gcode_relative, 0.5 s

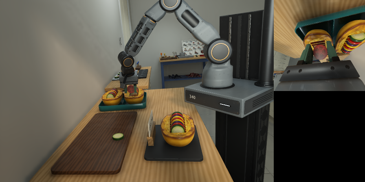R 342 -349 961, -21 -28 -94, 78 -63 1, 42. Base. Camera 902 586 1253, -52 -81 -27, -82 56 -10

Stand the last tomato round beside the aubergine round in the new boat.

G91 G1 X-18.5 Y-11.9 Z-10.1 A-2.5 B1.7 C0.7 S40.3
